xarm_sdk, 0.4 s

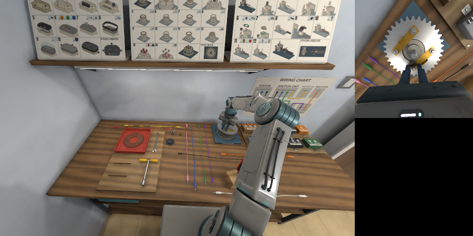R 661 -163 100, 0 -1 -100, -66 -75 1, 18. Base. Head 2 41. Camera 8 153 761, 75 3 -66, 4 -100 0
arm.set_servo_cartesian([660.7, -162.7, 99.7, 179.6, -0.2, -41.1])
arm.set_gripper_position(140)
base.move(0.0, 0.0, 0.0)
head.move(2.3, 41.2)

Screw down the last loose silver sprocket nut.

arm.set_servo_cartesian([660.2, -162.3, 99.6, 179.6, -0.2, -38.0])
arm.set_gripper_position(0)
